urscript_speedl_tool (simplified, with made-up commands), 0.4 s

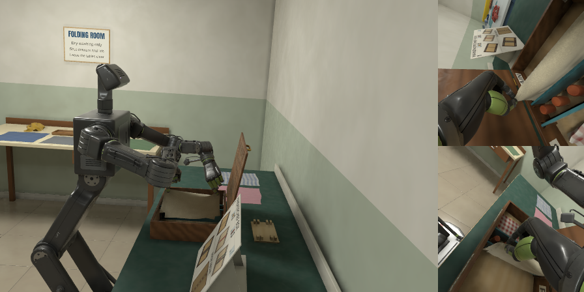R -195 610 1663, 1 100 0, 1 0 100, 0, tips 15 39 124, 17 52 124, 6 45 63, -10 43 56, -22 41 51. L 30 611 1665, 46 89 0, 1 0 100, 0, tips 16 -40 123, 16 -55 124, 6 -45 63, -10 -43 56, -22 -42 51. Base. Camera 777, 1 23 97, 100 -6 0

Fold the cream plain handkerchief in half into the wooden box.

right: speedl(in_tool([0.000, -0.026, 0.073, 0.00, 0.00, 0.00]), a=5)
right: rq_move(255)
right: set_thumb([0.000, 0.000, 0.000])
right: set_index([0.000, 0.000, 0.000])
right: set_middle([0.000, 0.000, 0.000])
right: set_ring([0.000, 0.000, 0.000])
right: set_little([0.000, 0.000, 0.000])
left: speedl(in_tool([0.035, -0.024, 0.064, 0.00, 0.00, 0.00]), a=5)
left: rq_move(255)
left: set_thumb([0.000, 0.000, 0.000])
left: set_index([0.000, 0.000, 0.000])
left: set_middle([0.000, 0.000, 0.000])
left: set_ring([0.000, 0.000, 0.000])
left: set_little([0.000, 0.000, 0.000])
set_base([0.000, 0.000, 0.000])
